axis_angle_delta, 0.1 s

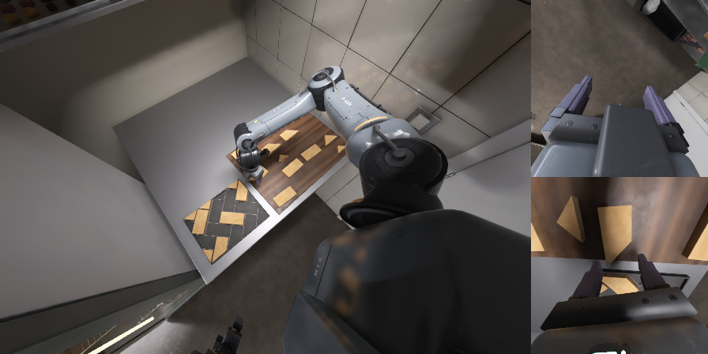R 380 -320 68, 0 0 -100, -99 16 0, 63. L 170 249 37, 0 0 -100, 0 -100 0, 94. Base. Head -64 67. Camera 185 -52 842, 17 -35 -92, -90 -43 0

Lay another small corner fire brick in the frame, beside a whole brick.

right position: -2.4 -6.0 0.0; rotation: 0.00 0.00 -1.00 6.0
left position: 0.0 0.0 0.0; rotation: 0.95 -0.19 -0.25 0.1
base: 0.0 0.0 0.0
head: 0.1 0.0
